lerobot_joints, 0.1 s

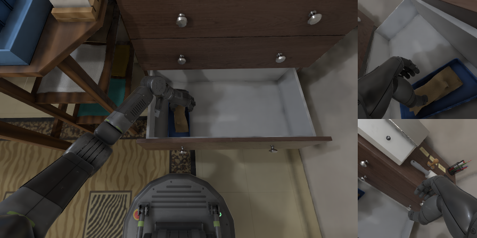R joints 109 41 -38 102 64 -116 38, 572 -266 962, 0 -1 -100, 100 4 0, 42, tips 15 18 125, 21 75 126, 4 75 125, -12 76 122, -28 78 109. L joints 54 7 -43 61 60 -63 -66, 545 -20 403, 0 1 -100, -3 100 1, 59, tips 15 -10 124, 21 -83 125, 4 -84 125, -13 -84 122, -28 -86 110. Torso joints 73. Base. Head 0 49. Camera 245 -17 1096, 34 1 -94, 0 -100 -2
{"right_j1.pos": 109.0, "right_j2.pos": 41.4, "right_j3.pos": -37.8, "right_j4.pos": 101.8, "right_j5.pos": 64.3, "right_j6.pos": -116.4, "right_j7.pos": 38.3, "right_grip.pos": 43, "right_thumb_x.pos": 15.2, "right_thumb_y.pos": 18.5, "right_thumb_z.pos": 124.6, "right_index_x.pos": 21.1, "right_index_y.pos": 75.0, "right_index_z.pos": 125.6, "right_middle_x.pos": 4.2, "right_middle_y.pos": 75.0, "right_middle_z.pos": 125.4, "right_ring_x.pos": -12.4, "right_ring_y.pos": 75.9, "right_ring_z.pos": 121.8, "right_little_x.pos": -27.7, "right_little_y.pos": 77.6, "right_little_z.pos": 109.4, "left_j1.pos": 53.5, "left_j2.pos": 6.7, "left_j3.pos": -43.3, "left_j4.pos": 60.9, "left_j5.pos": 60.2, "left_j6.pos": -63.4, "left_j7.pos": -65.7, "left_grip.pos": 61, "left_thumb_x.pos": 14.8, "left_thumb_y.pos": -10.0, "left_thumb_z.pos": 124.4, "left_index_x.pos": 21.0, "left_index_y.pos": -83.4, "left_index_z.pos": 125.3, "left_middle_x.pos": 3.9, "left_middle_y.pos": -83.9, "left_middle_z.pos": 125.2, "left_ring_x.pos": -12.9, "left_ring_y.pos": -84.3, "left_ring_z.pos": 121.5, "left_little_x.pos": -27.7, "left_little_y.pos": -86.3, "left_little_z.pos": 109.6, "t1.pos": 73.1, "forward.pos": 0.0, "left.pos": 0.0, "turn_left.pos": 0.0, "pan.pos": 0.0, "tilt.pos": 48.7}

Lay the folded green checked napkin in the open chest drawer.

{"right_j1.pos": 109.0, "right_j2.pos": 41.4, "right_j3.pos": -37.8, "right_j4.pos": 101.8, "right_j5.pos": 64.3, "right_j6.pos": -116.4, "right_j7.pos": 38.3, "right_grip.pos": 43, "right_thumb_x.pos": 15.2, "right_thumb_y.pos": 18.4, "right_thumb_z.pos": 124.6, "right_index_x.pos": 21.1, "right_index_y.pos": 74.6, "right_index_z.pos": 125.6, "right_middle_x.pos": 4.2, "right_middle_y.pos": 75.1, "right_middle_z.pos": 125.5, "right_ring_x.pos": -12.5, "right_ring_y.pos": 76.0, "right_ring_z.pos": 121.7, "right_little_x.pos": -27.6, "right_little_y.pos": 77.2, "right_little_z.pos": 109.4, "left_j1.pos": 53.4, "left_j2.pos": 6.9, "left_j3.pos": -43.3, "left_j4.pos": 62.0, "left_j5.pos": 59.8, "left_j6.pos": -63.8, "left_j7.pos": -64.7, "left_grip.pos": 61, "left_thumb_x.pos": 14.9, "left_thumb_y.pos": -9.5, "left_thumb_z.pos": 124.4, "left_index_x.pos": 21.0, "left_index_y.pos": -83.3, "left_index_z.pos": 125.3, "left_middle_x.pos": 3.9, "left_middle_y.pos": -83.8, "left_middle_z.pos": 125.3, "left_ring_x.pos": -12.9, "left_ring_y.pos": -84.5, "left_ring_z.pos": 121.6, "left_little_x.pos": -27.7, "left_little_y.pos": -85.8, "left_little_z.pos": 109.7, "t1.pos": 73.1, "forward.pos": 0.0, "left.pos": 0.0, "turn_left.pos": 0.0, "pan.pos": 0.0, "tilt.pos": 48.7}
